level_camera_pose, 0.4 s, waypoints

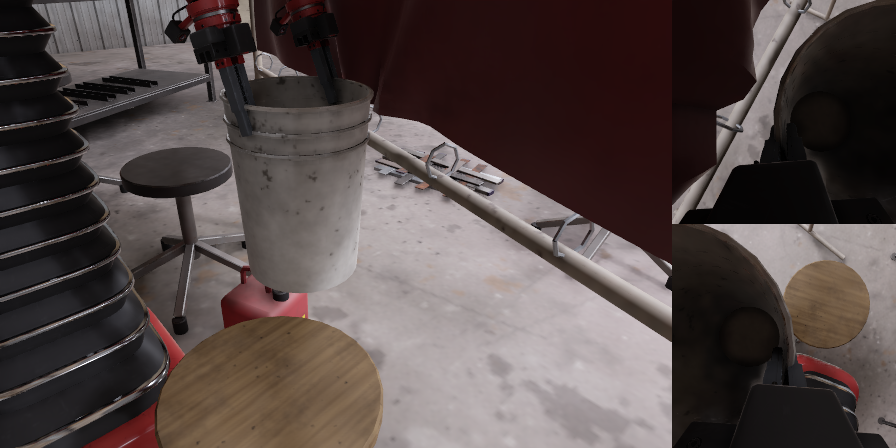R -127 196 649, 24 96 -15, -55 1 -84, 4. L -3 196 843, 31 93 -21, -55 -1 -84, 6. Camera 978, 0 48 87, 100 0 0
R468549412524596485445501416004 L499549461531593479445499416006

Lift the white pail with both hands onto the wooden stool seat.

R465543383521596482434500425000 L504543425528593474432500427000
